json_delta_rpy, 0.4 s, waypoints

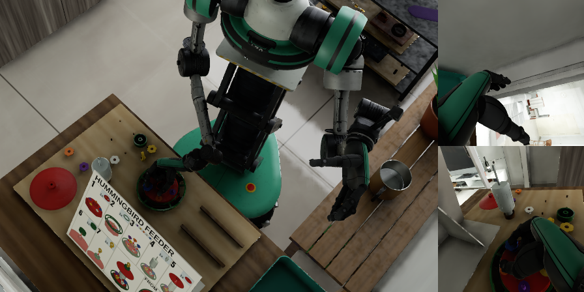R 503 -108 80, 75 -8 -65, -16 -99 -5, 21, tips 15 21 124, 17 72 126, 6 44 74, -10 40 66, -22 39 60. L 525 323 675, 83 -55 11, -55 -78 30, 96, tips 15 12 123, 21 -106 124, 4 -106 125, -13 -107 122, -28 -104 102. Base. Camera 1011 224 1628, -43 -13 -89, -47 88 10

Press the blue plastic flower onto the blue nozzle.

{"right": {"position": {"x": -2.7, "y": -8.5, "z": 4.5}, "rotation": {"roll": -0.6, "pitch": 1.1, "yaw": -1.4}, "grip": 0.23, "thumb": {"thumb_x": 0.0, "thumb_y": 0.1, "thumb_z": 0.0}, "index": {"index_x": -2.3, "index_y": 0.1, "index_z": 0.0}, "middle": {"middle_x": 0.0, "middle_y": 0.0, "middle_z": 0.1}, "ring": {"ring_x": -0.1, "ring_y": 0.2, "ring_z": -0.5}, "little": {"little_x": 0.2, "little_y": -0.1, "little_z": 0.0}}, "left": {"position": {"x": 4.7, "y": -0.3, "z": -1.7}, "rotation": {"roll": 0.0, "pitch": 0.2, "yaw": 0.1}}, "base": {"forward": 0.0, "left": 0.0, "turn_left": 0.1}}
